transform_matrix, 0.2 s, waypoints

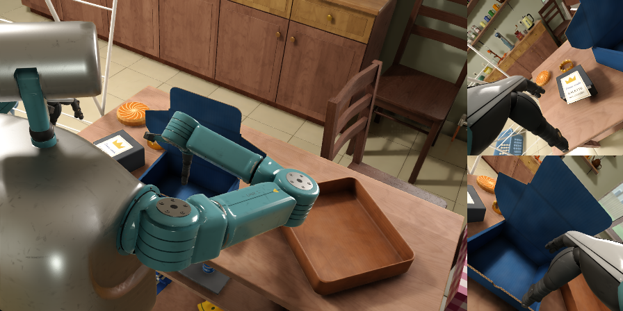R 467 -74 948, 0 0 -100, 100 0 0, 96, tips 15 -12 123, 21 106 124, 4 106 125. L 429 329 945, 0 0 -100, -100 0 0, 96, tips 15 12 123, 21 -106 124, 4 -106 125. Base. Camera -345 -505 1778, 71 29 -65, 44 -89 9
right matrix: -0.001 1.000 0.000 0.467 1.000 0.001 0.000 -0.074 0.000 0.000 -1.000 0.948; gripper: 0.096; thumb: 0.015 -0.012 0.123; index: 0.021 0.106 0.124; middle: 0.004 0.106 0.125
left matrix: 0.000 -1.000 0.000 0.429 -1.000 0.000 0.000 0.329 0.000 0.000 -1.000 0.945; gripper: 0.096; thumb: 0.015 0.012 0.123; index: 0.021 -0.106 0.124; middle: 0.004 -0.106 0.125
base: 0.000 0.000 0.000

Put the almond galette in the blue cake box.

stay
